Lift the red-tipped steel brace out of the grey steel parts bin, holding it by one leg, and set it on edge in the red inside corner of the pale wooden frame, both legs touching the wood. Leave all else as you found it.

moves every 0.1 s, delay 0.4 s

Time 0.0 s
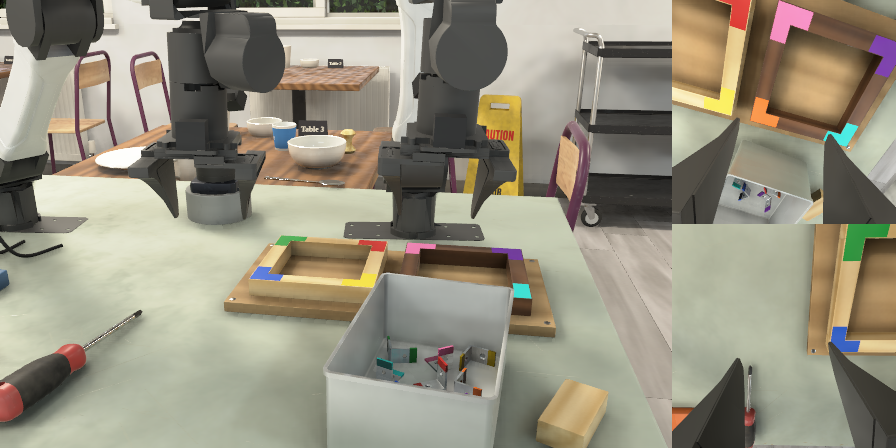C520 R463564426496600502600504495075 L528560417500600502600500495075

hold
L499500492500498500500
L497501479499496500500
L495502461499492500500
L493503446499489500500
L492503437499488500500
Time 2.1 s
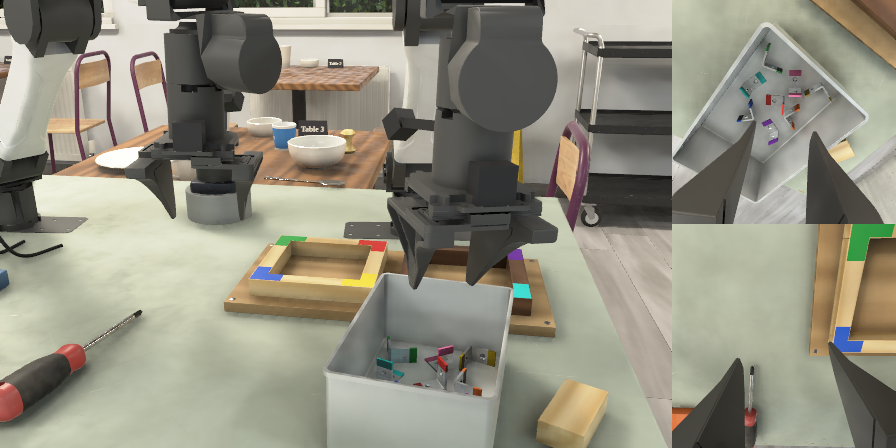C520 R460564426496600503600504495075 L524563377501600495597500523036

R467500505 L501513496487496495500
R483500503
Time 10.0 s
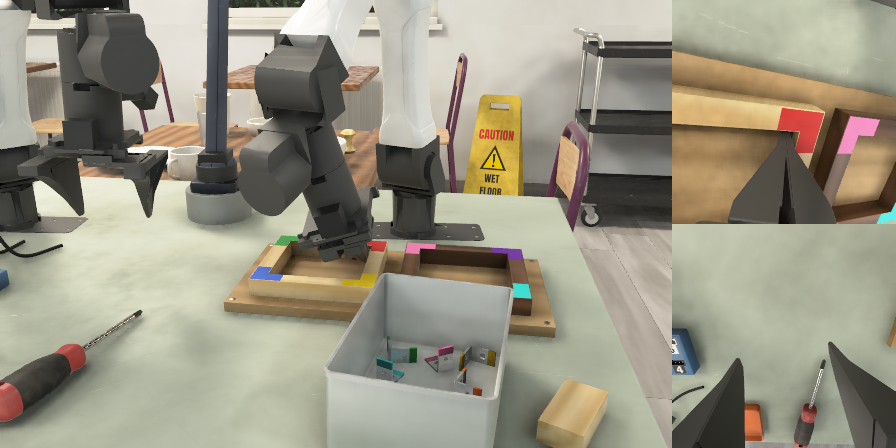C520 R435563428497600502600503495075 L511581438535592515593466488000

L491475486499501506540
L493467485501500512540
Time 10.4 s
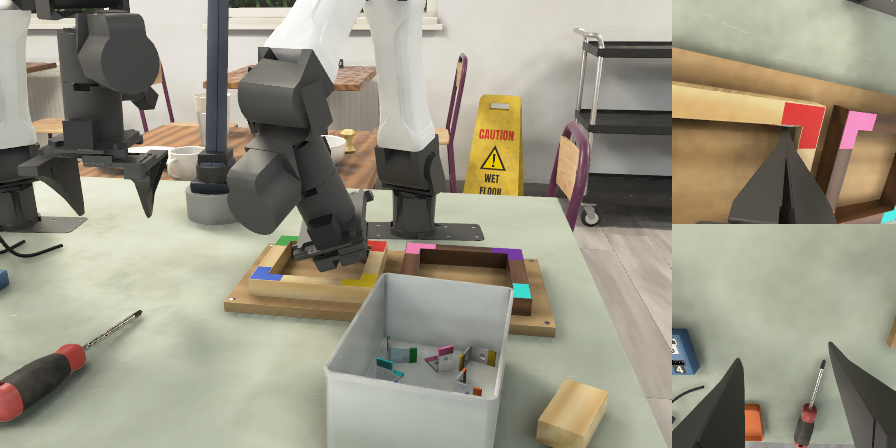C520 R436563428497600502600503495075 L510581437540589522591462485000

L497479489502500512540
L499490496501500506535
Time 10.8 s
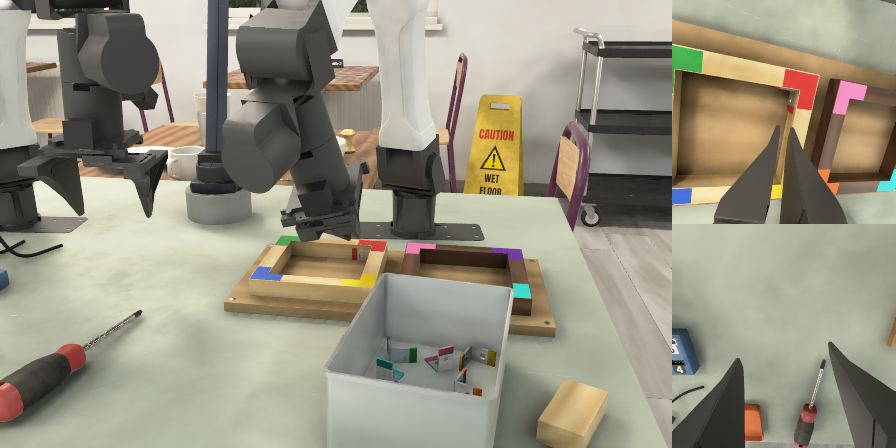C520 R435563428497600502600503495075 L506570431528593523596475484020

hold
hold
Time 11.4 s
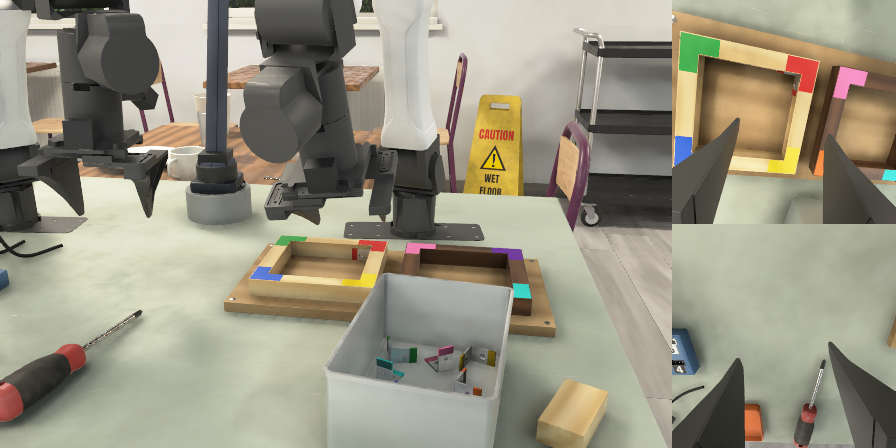C520 R435563428497600502600503495075 L506565428518595525598486484075

hold
hold
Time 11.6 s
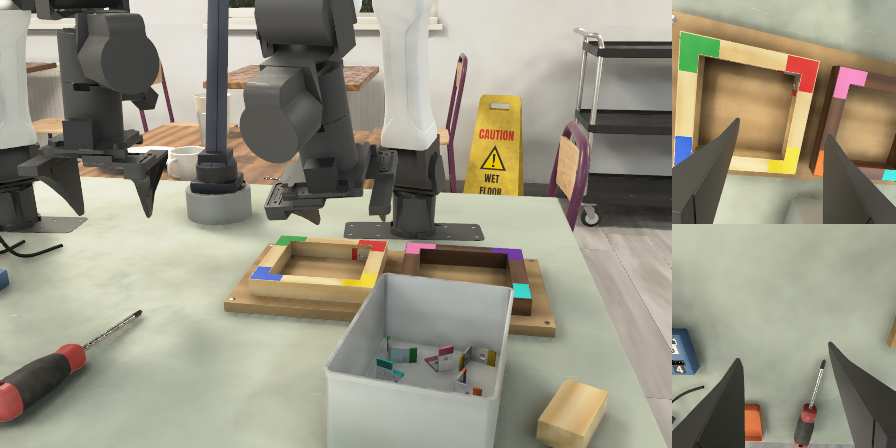C520 R435563428497600502600503495075 L506565428518595525598486484075

hold
hold
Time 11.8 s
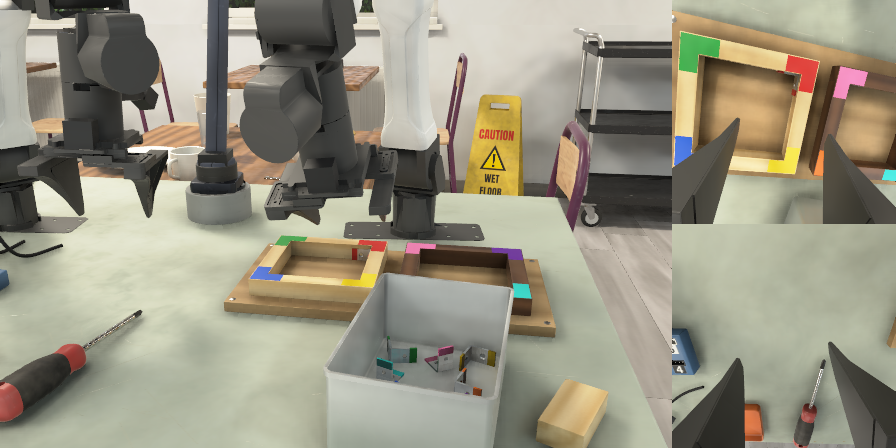C520 R435563428497600502600503495075 L506565428518595525598486484075

done
